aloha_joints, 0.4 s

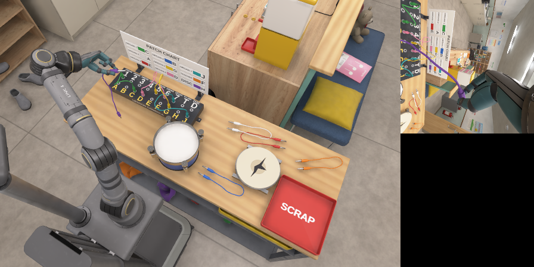R joints -8 15 64 60 -80 105 8, 403 184 519, 24 -75 -61, 96 28 3, 3, tips 14 28 104, 15 49 106, 6 38 53. Torso joints 581. Base. Camera 9 -381 1259, 39 22 -89, 49 -87 0
[-0.143, 0.268, 1.118, 1.040, -1.400, 1.830, 0.143, 0.03, 0.014, 0.028, 0.104, 0.015, 0.049, 0.106, 0.006, 0.038, 0.053, 0.581, 0.000, 0.000, 0.000]

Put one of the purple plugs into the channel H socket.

[-0.214, 0.385, 1.141, 1.130, -1.317, 1.789, 0.442, 0.00, 0.017, 0.054, 0.092, 0.019, 0.023, 0.092, 0.006, 0.038, 0.053, 0.581, 0.000, 0.000, 0.000]
